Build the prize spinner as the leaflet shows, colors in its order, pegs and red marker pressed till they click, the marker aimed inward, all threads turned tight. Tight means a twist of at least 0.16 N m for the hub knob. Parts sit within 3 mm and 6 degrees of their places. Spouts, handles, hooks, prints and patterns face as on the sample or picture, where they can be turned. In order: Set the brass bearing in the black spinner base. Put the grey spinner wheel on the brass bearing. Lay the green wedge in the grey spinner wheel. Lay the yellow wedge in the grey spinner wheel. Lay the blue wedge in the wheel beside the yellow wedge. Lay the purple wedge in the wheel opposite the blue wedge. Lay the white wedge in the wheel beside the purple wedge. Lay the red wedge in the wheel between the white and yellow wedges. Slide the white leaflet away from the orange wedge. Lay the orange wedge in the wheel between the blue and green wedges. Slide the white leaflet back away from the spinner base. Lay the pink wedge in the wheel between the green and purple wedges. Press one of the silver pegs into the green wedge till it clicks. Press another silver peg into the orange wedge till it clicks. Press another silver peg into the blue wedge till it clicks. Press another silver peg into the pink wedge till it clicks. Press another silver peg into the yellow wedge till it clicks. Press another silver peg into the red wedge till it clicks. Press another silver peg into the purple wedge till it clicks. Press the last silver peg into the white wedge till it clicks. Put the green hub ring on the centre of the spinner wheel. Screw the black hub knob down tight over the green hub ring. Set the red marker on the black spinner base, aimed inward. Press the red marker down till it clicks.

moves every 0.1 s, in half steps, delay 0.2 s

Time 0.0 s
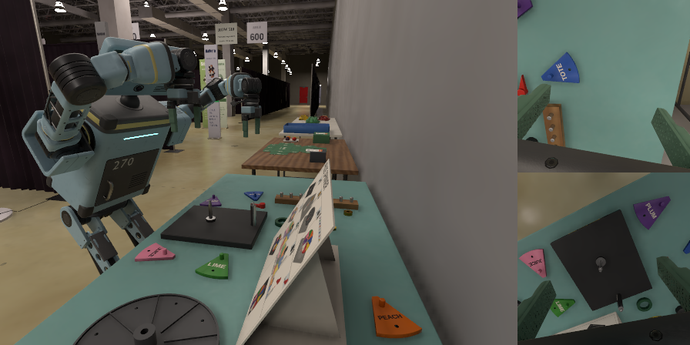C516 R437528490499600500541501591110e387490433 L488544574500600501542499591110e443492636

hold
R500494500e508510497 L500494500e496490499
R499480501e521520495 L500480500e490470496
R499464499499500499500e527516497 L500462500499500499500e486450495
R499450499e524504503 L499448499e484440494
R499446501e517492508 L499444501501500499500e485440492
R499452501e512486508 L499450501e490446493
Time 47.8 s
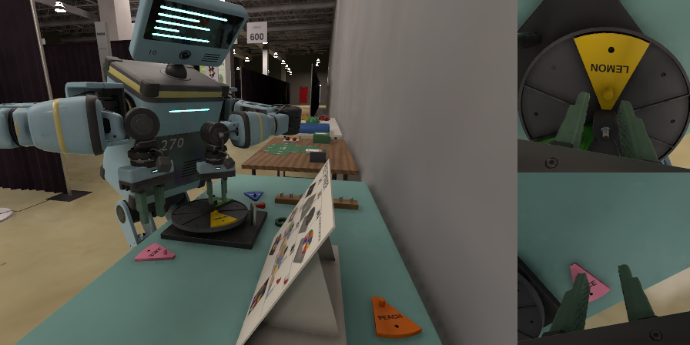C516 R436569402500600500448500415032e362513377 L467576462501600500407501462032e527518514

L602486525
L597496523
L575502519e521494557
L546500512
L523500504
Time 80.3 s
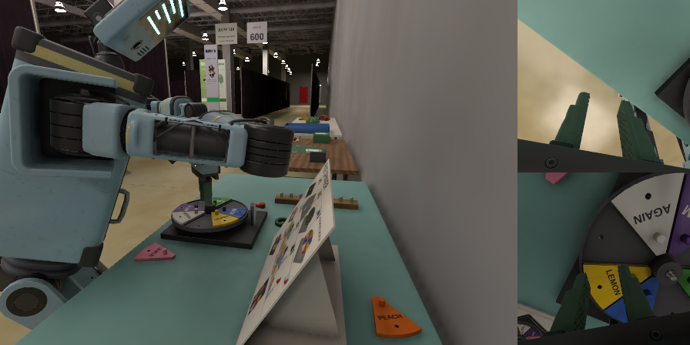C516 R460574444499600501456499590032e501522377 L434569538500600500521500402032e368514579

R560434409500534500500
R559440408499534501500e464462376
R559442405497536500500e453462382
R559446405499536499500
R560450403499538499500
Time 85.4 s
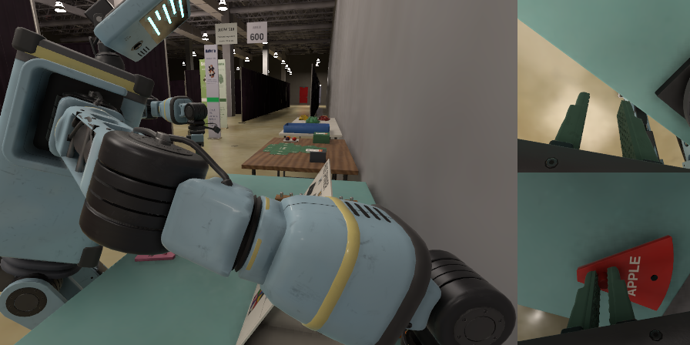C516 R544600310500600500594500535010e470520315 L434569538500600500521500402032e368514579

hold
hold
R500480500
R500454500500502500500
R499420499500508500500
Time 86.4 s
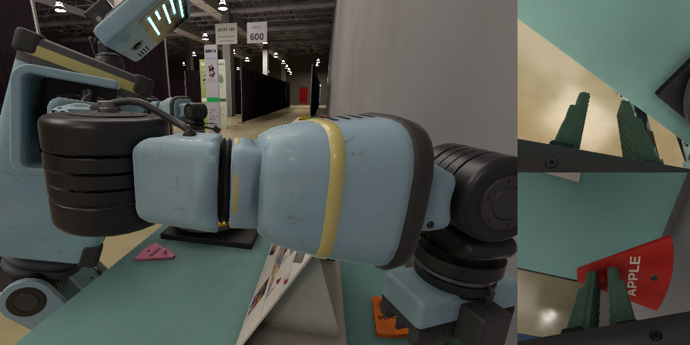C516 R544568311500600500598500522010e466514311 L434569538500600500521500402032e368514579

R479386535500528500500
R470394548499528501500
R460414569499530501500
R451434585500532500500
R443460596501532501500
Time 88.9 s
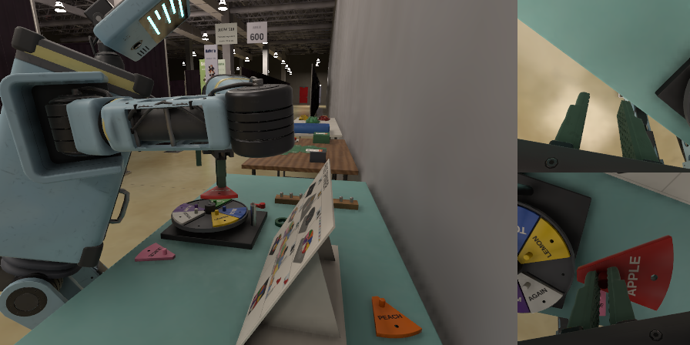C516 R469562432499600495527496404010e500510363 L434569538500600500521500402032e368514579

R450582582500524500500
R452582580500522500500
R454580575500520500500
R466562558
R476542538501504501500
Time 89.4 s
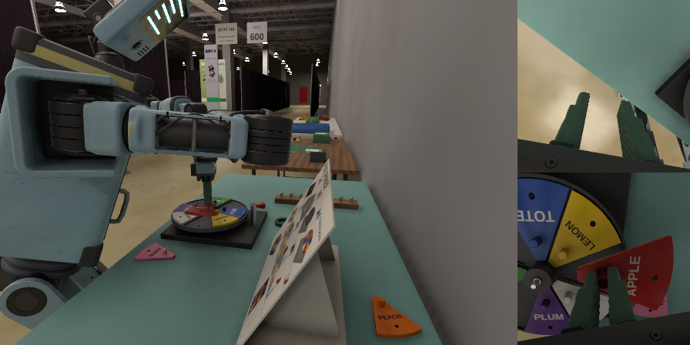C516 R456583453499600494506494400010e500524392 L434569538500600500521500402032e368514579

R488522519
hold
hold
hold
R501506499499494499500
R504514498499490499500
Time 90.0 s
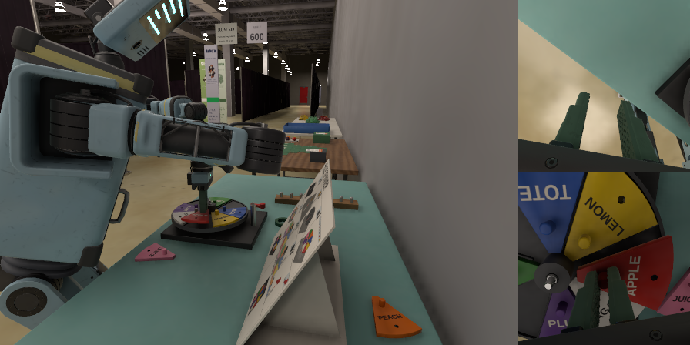C516 R452589459498600495504495400010e499528398 L434569538500600500521500402032e368514579

R504516498
R503512500
R500508503
R500504506
R500502506
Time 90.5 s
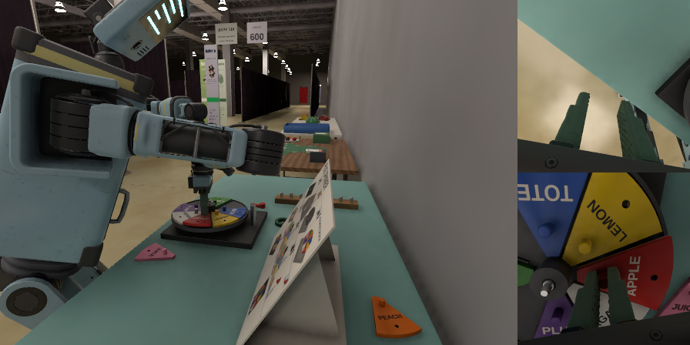C516 R453592459499600494508494400010e498529398 L434569538500600500521500402032e368514579

R500500506503500500500
R500500503506502500500
R499502501507504498500
R497502500507506498500
R496502499506508500500
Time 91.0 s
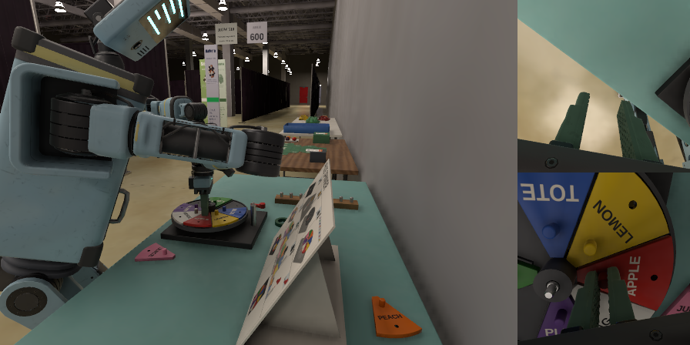C516 R453592460499600497507497400010e498530398 L434569538500600500521500402032e368514579

hold
hold
hold
R500500500500500500512
hold
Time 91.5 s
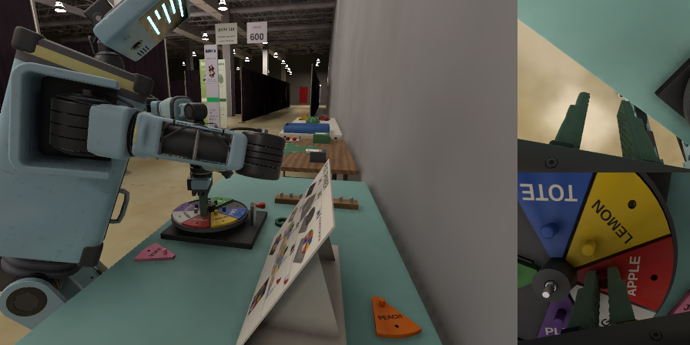C516 R453593459500600500503500400010e498531396 L434569538500600500521500402032e368514579

hold
hold
R500496500
R500488500e503486503
R510464492500496500522
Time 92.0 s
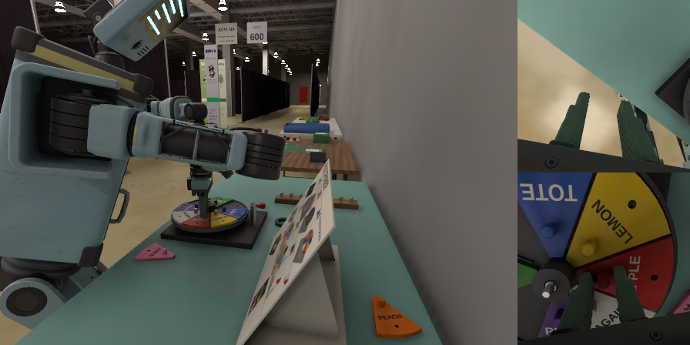C516 R453592459500600500503500400022e498530397 L434569538500600500521500402032e368514579

R524430479504492501500
R543410461507486504500
R560414446510478507500
R572420438512472508500
R576424434515468508500
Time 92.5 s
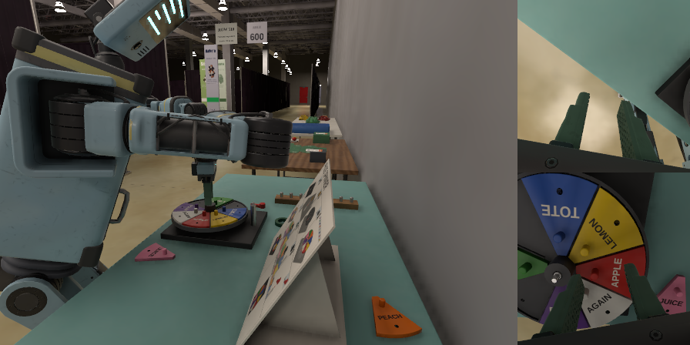C516 R461575452497600505514505401044e502519381 L434569538500600500521500402032e368514579

R576426434517466508500
R576428434519464506500
R576428434520464505500e460480392
R577428432521462503500e457482404
R576430431523462502500e456488417
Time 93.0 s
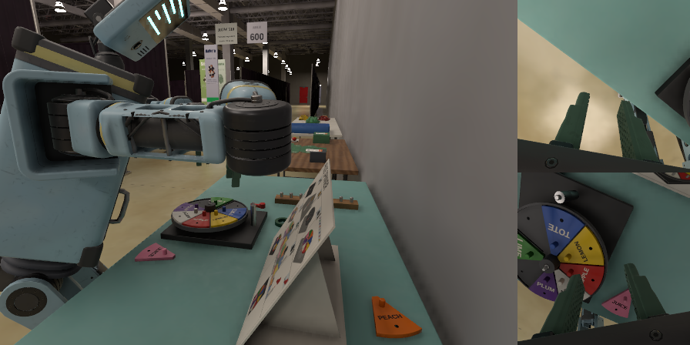C516 R483554434486597519543524413044e495512347 L434569538500600500521500402032e368514579

R577430430523462502500
R577432430524462500500
R578438428525464499500
R581446425525464499500
R585452421524466497500
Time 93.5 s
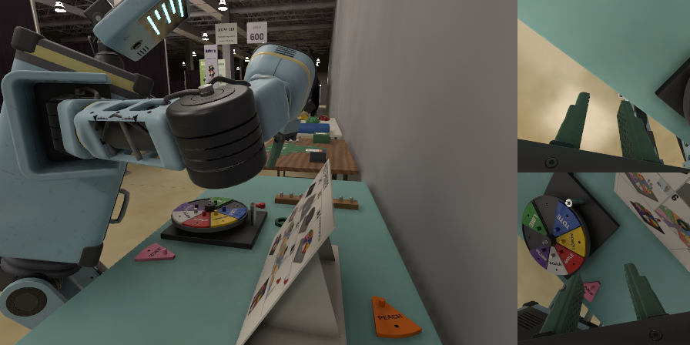C516 R504535415475590535568542440044e485511330 L434569538500600500521500402032e368514579

R585466421522470496500
R589480416524472495500
R588504418522474496500
R582530424520478496500e514504518
R562548443512484495500
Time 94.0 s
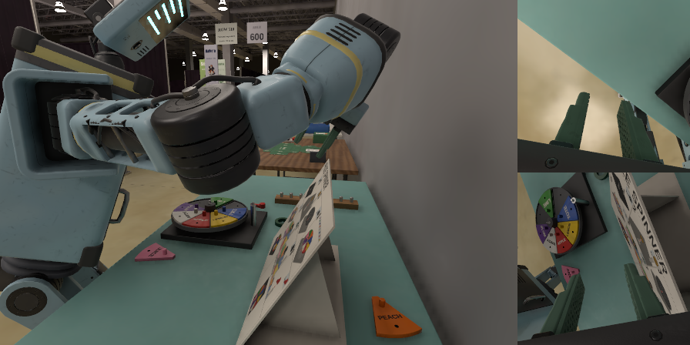C516 R528527393466581547582550472044e485511329 L434569538500600500521500402032e368514579

R532554470506492497500
R508544494
R501522501
hold
hold
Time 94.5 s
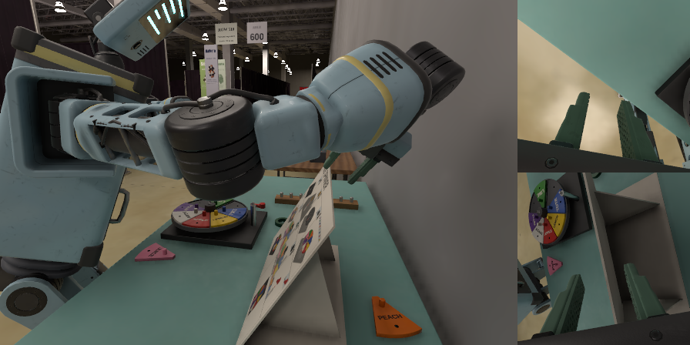C516 R536538385464578550584551481044e486514331 L434569538500600500521500402032e368514579

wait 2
R492516512
R484536523
R478550531
R476554532
R483540525
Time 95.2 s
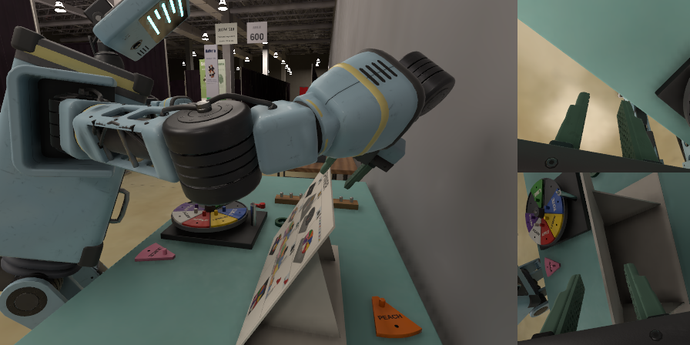C516 R534543389464579550584550481044e485516329 L434569538500600500521500402032e368514579

R492520512
R497506506
R499502501
R500500500
R501500499500500500460
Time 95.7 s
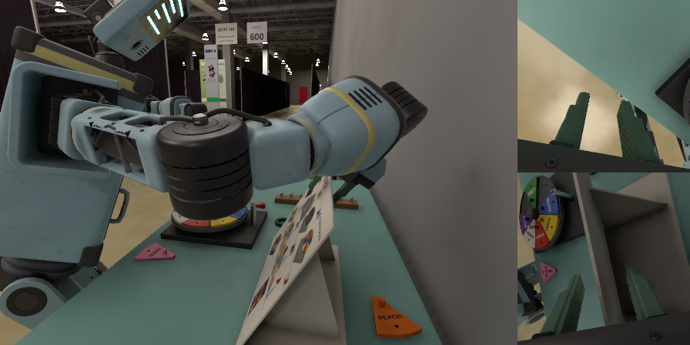C516 R531550393464579550584551481044e484518328 L434569538500600500521500402032e368514579

R500500500500500500460
R500500500500500500461
hold
hold
hold
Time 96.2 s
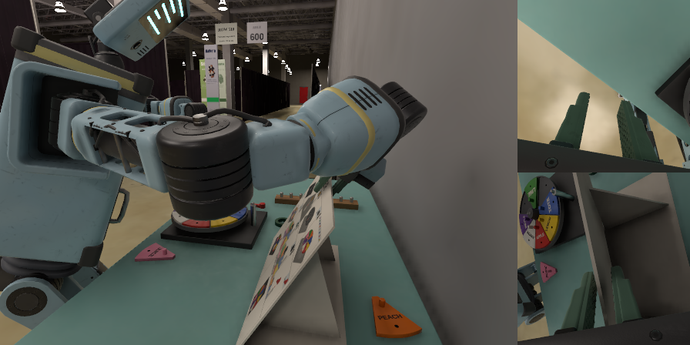C516 R531550393464579550584551481004e484518328 L434569538500600500521500402032e368514579

R500500500
R500494500
R500490500
R500490500
hold
hold
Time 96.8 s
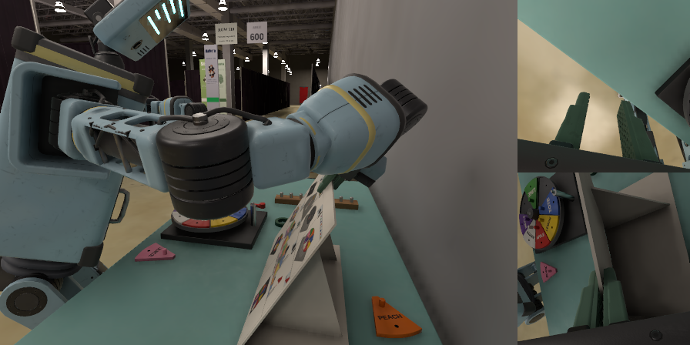C516 R531549393464579550584550481003e484518328 L434569538500600500521500402032e368514579

hold
R505490518500512500500
R510484533500528500500
R510484536501538501500
R510492531501544501500
R509498529501546501500 L500500500
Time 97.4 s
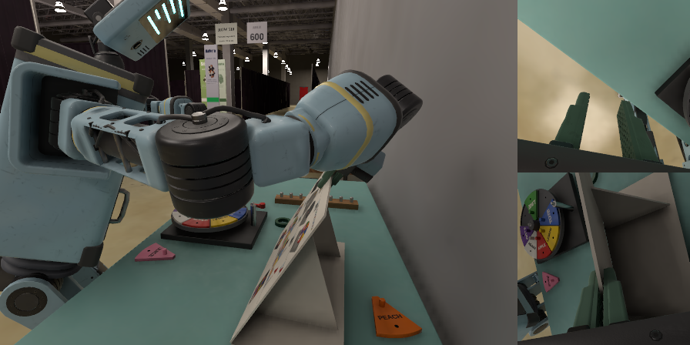C516 R532547398472579554581550469003e483517327 L434569538500600500521500402032e368514579

R507498528499546501500
R506498532500546503500
R506500538501544501500
R503510532501530501500
R501516525500514503500
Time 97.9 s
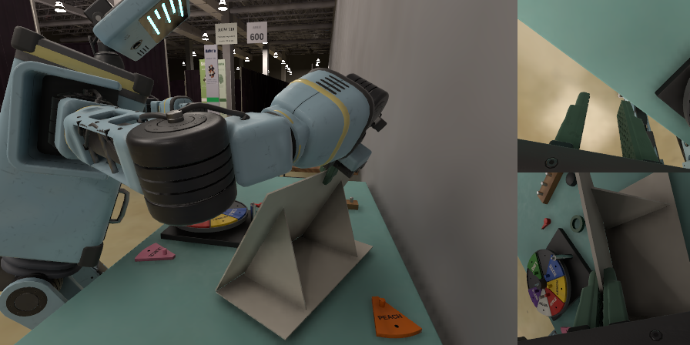C516 R535547407498579562560550438003e478517322 L434569538500600500521500402032e368514579

R498516514500504503500
R497510506
R497504500
hold
hold
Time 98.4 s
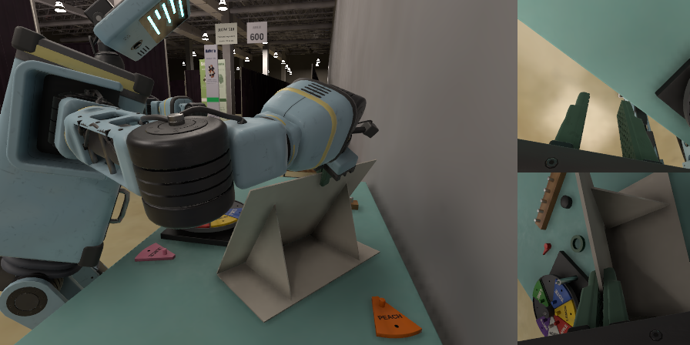C516 R535550411504579562553551432003e479518322 L434569538500600500521500402032e368514579

hold
R499502501500500500533
hold
hold
hold
hold
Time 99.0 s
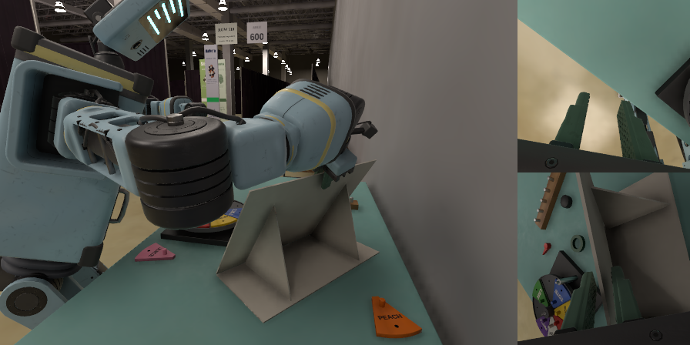C516 R534550412504579562553551432036e478518322 L434569538500600500521500402032e368514579

hold
R500496497
R500492494
R499478483
R497460468
R497454462
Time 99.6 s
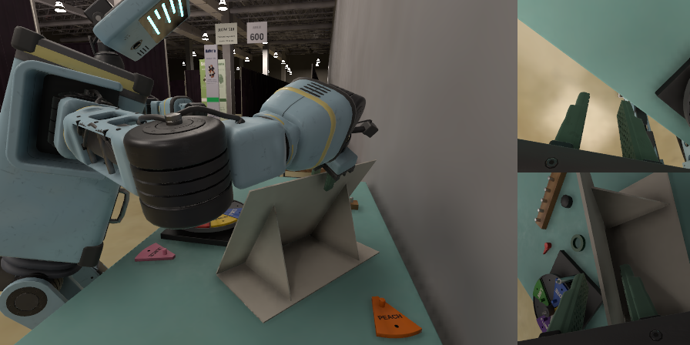C516 R534548410504579561553551432036e478517321 L434569538500600500521500402032e368514579

R497464470
R502476480
R508486488e500492500
R526500477496496499496e506494505
R552514455488490495500e519496517
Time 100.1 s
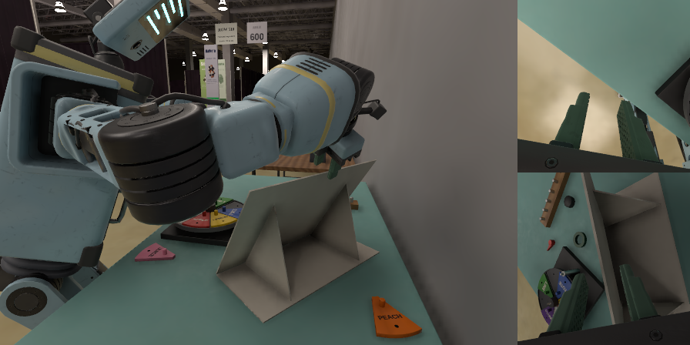C516 R535540403504579562553551432036e475515319 L434569538500600500521500402032e368513579

R564544442478480488500
R558580445468468482500
R547608451458458481500
R539612457457454482500
R533612460457452485500
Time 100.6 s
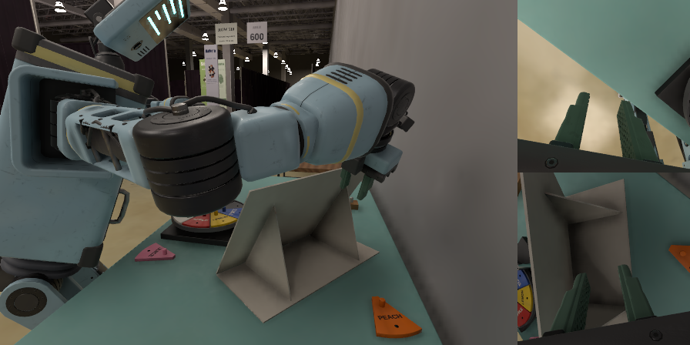C516 R549555390502590543573528438032e482516326 L434569538500600500521500402032e368514579

R533612460456450490500
R533616460457450494500
R535616461463456496500
R529604467473468497500
R522576479486484498500
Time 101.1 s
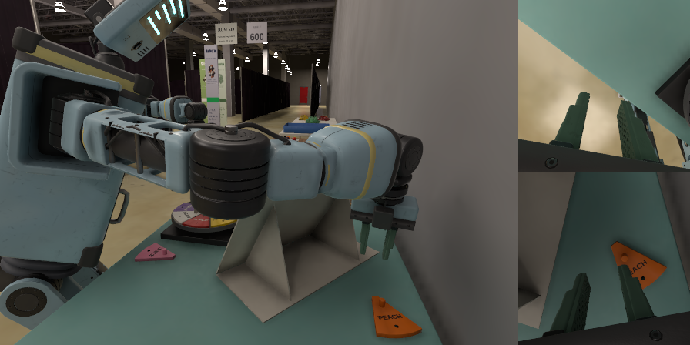C516 R559588378499600504597502474032e490524339 L434569538500600500521500402032e368514579

R514544488496494499500
R504518496
hold
R500500500
hold
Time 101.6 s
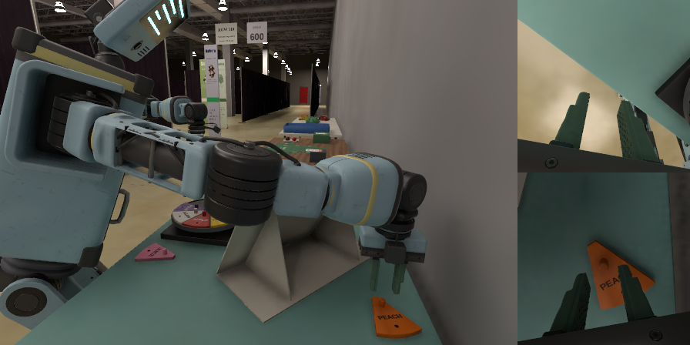C516 R561597376500600500598501479032e492528343 L434569538500600500521500402032e368514579

hold
R500514500500498500500
R500528500500496500500
R500538500500496500500
R500538500500496500500
R499526499
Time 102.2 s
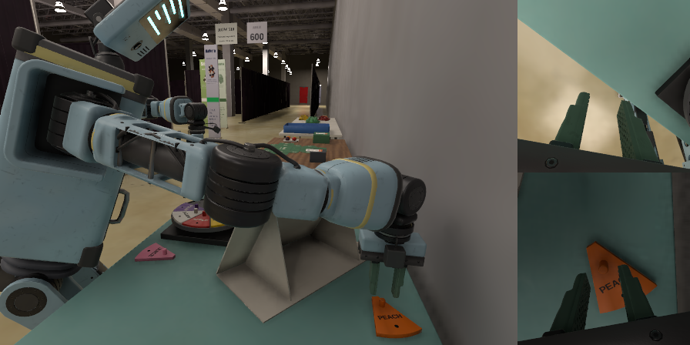C516 R561601376500600500598500480032e492530345 L434569538500600500521500402032e368514579

R500514500
hold
hold
R500500500500500500468
hold
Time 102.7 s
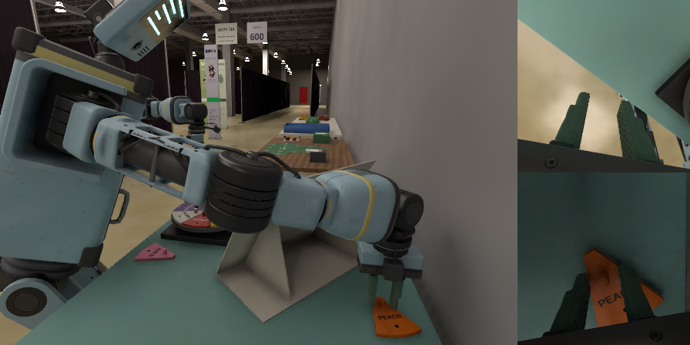C516 R561606376500600500598501482032e492532346 L434569538500600500521500402032e368514579

hold
hold
R500498500
R500490500
R500478500
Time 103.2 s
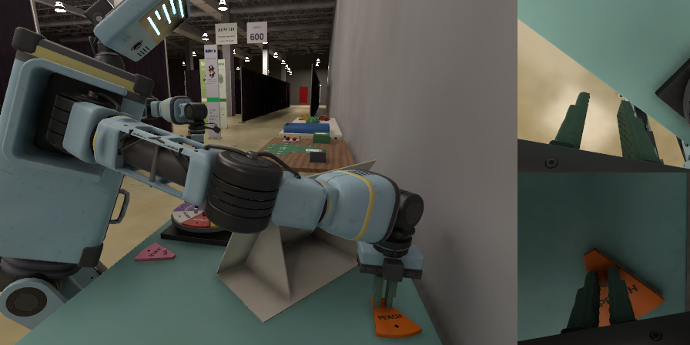C516 R561606376499600500598501482010e492532346 L434569538500600500521500402032e368514579

R500464500e498478490
R500458500e499474489
R500472500
R497492500
hold
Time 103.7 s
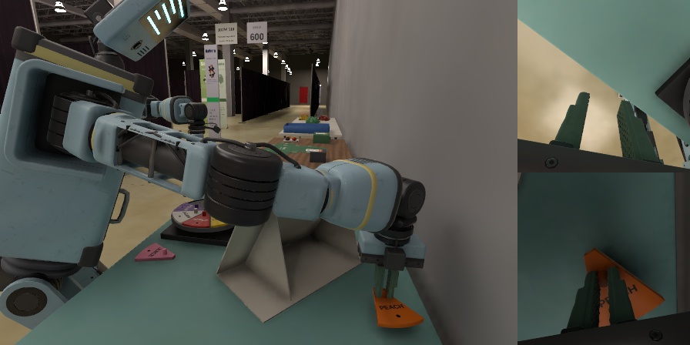C516 R561598376500600500598500482010e492528343 L434569538500600500521500402032e368514579

R500500500
R500498500
R500480500
R499456501
R499422501
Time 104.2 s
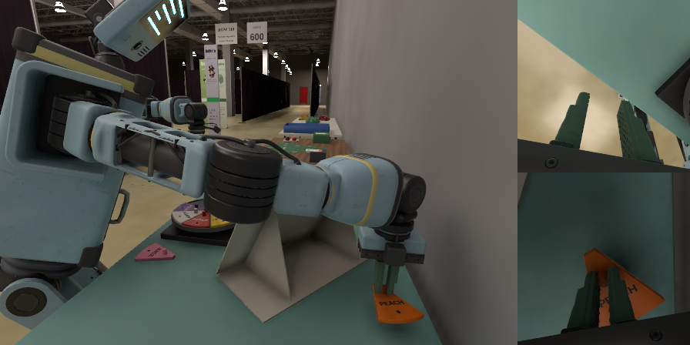C516 R561596376500600500598501482010e492527343 L434569538500600500521500402032e368514579

R497396503
R496380504
R495380506500496500500
R492380512500486500500
R485382519500478500500
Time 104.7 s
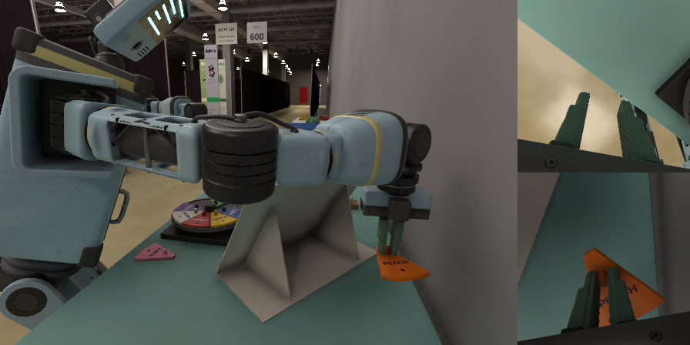C516 R560565377500600501599500484010e492517340 L434569538500600500521500402032e368514579

R475386531500472500500
R467392543500468500500
R456406557500466500500
R447418571500464500500e502458513
R438438581500462500500e498448509
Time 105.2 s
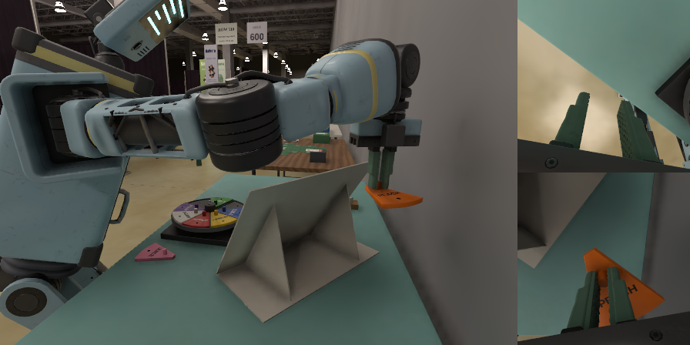C516 R553539386501600501600499509010e492507342 L434569538500600500521500402032e368514579

R431456588500460500500e501452514 Le500494500
R427474593500460500500e501462517
R427482596501458499500e507470528
R426498597501456501500e513484536
R426502597501456501500
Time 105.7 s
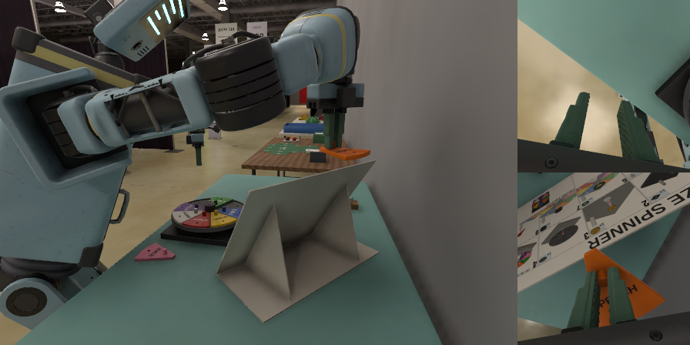C516 R532527412502600501587498550010e493495346 L434569538500600500521500402032e368513579

R426506597500456500500
R426504597500456497500
R426510597501454499500
R426514597500454500500
R427524593500456500500e512494573
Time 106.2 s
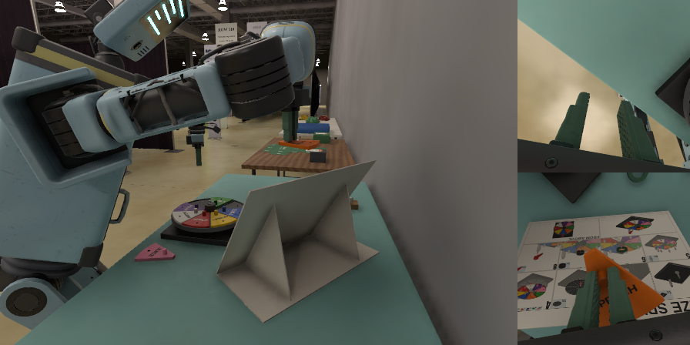C516 R511529438502600501559498581010e498494361 L434569538500600500521500402032e368513579

R424532590500456497500e510498576
R425544586500456497500
R429556579501458499500
R433568571500460500500
R435578566500460500500
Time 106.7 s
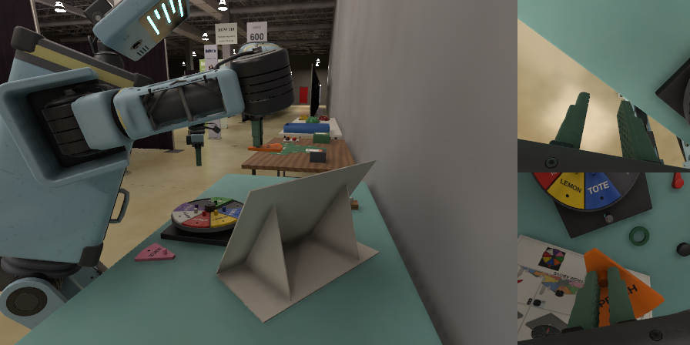C516 R492539459503600502525498597010e500496382 L434569538500600500521500402032e368513579

R441590557500462497500
R444598550500464497500
R450604538500466500500e494548551
R456606531500470500500
R459608525501472499500
